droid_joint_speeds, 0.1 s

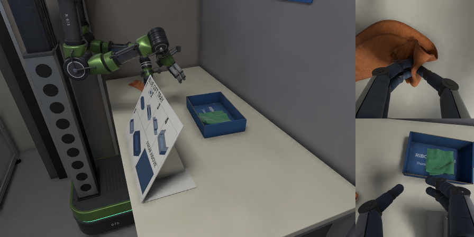R joints 15 -12 123 44 -99 66, 462 -224 201, 50 0 -87, 16 -98 9, 42, tips 0 -30 145, 12 29 147, -12 29 146. L joints -24 -11 99 31 -73 111, 359 54 29, -1 11 -99, 4 -99 -11, 3, tips 0 10 144, 12 -11 146, -12 -11 146. Torso joints 747. Base. Camera 156 -1223 625, 24 81 -53, 95 -30 -4

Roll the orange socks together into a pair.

[0.00, 0.00, 0.00, 0.00, 0.00, 0.00, 0.66, 0.000, 0.000, 0.000, 0.000, 0.000, 0.000, 0.000, 0.000, 0.000, 0.00, 0.01, 0.02, 0.04, -0.03, 0.01, 1.00, 0.000, -0.015, -0.005, 0.000, 0.012, -0.008, 0.000, 0.016, -0.004, 0.000, 0.000, 0.000, 0.00]
